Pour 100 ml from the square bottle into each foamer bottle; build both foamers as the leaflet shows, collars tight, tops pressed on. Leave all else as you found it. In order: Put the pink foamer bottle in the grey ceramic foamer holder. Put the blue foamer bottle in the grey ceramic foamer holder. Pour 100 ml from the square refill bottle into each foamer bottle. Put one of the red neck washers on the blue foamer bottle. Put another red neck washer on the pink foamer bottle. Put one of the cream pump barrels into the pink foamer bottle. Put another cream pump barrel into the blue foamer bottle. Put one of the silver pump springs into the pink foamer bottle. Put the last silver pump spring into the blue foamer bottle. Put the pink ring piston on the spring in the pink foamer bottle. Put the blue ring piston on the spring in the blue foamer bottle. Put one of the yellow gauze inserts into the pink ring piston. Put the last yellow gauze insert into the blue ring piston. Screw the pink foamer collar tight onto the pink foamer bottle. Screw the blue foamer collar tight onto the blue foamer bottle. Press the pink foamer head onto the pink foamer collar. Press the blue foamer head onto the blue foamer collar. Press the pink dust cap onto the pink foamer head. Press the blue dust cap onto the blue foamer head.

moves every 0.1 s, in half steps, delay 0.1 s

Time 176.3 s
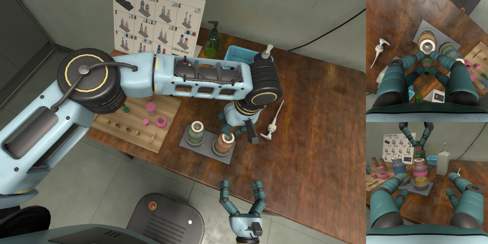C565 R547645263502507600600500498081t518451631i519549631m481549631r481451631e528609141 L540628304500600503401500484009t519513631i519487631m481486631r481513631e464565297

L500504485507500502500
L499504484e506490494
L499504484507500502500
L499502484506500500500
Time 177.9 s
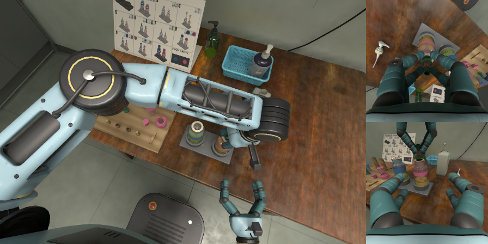C565 R547645263502507600600500498081t518451631i519549631m481549631r481451631e528609141 L541631294497598517401500484009t519513631i519487631m481487631r481513631e468563293

L499504496
L499502496
L499500496498500499500r500492497
L498502499493500498500m500509497
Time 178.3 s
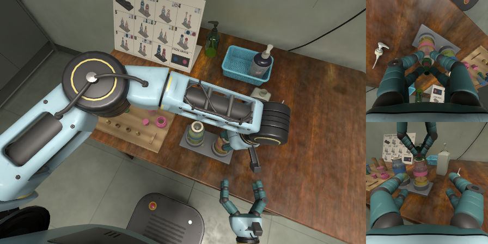C565 R547645263502507600600500498081t518451631i519549631m481549631r481451631e528609141 L541632294497598517401499484009t519513631i519487631m481487631r481513632e468563293

L497504503487500498500
L495506506482500497500
L496508507480500498500
L496508507480500498500
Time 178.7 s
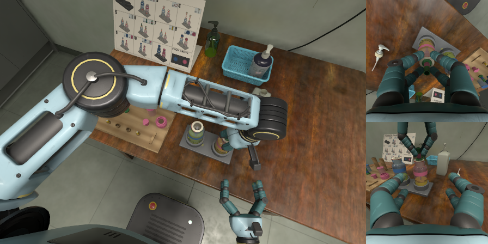C565 R547645263502507600600500498081t518451631i519549631m481549631r481451631e528609141 L541633294498600510401500484009t519513631i519487631m481487631r481513631e466566295

L497508509480500496500
L496508507482500497500
L495506506489500497500
Lm500509496r500492496
